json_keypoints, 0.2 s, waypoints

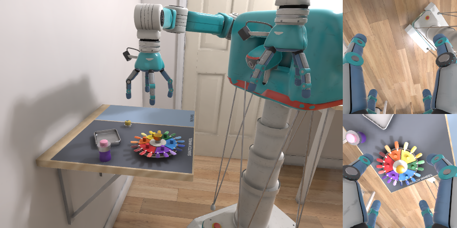R 540 -22 184, 0 0 -100, -98 22 0, 110, tips 0 -61 124, 62 0 123, 0 61 123, -61 0 123. L 323 238 264, -1 -1 -100, 0 -100 1, 126, tips 0 73 123, 73 0 123, 0 -73 123, -73 0 123. Base. Camera 750 584 383, -39 -84 -38, -91 41 3
{"right": {"points": [539.5, -21.8, 304.4, 603.0, -35.8, 184.5, 476.5, -7.6, 184.3], "thumb": [0.0, -61.5, 123.6], "index": [61.5, 0.0, 123.4], "middle": [0.0, 61.5, 123.2], "ring": [-61.4, 0.0, 123.2]}, "left": {"points": [324.0, 238.7, 384.5, 323.4, 165.0, 264.8, 323.4, 311.1, 264.1], "thumb": [0.0, 72.7, 123.1], "index": [72.8, 0.0, 123.1], "middle": [0.0, -72.8, 123.1], "ring": [-72.8, 0.0, 123.1]}, "base": [0.0, 0.0, 0.000]}

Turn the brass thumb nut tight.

{"done": true}
